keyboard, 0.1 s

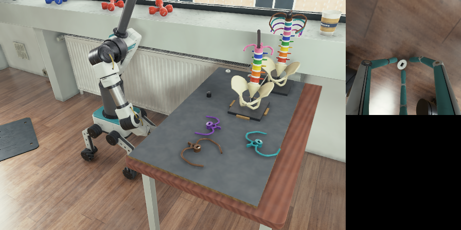R -185 1437 1517, 0 100 0, -50 0 -86, 42, tips 0 -27 200, 24 14 199, -24 14 200. Base. Camera 1451, -2 55 83, 100 4 0

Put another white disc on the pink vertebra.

> f1
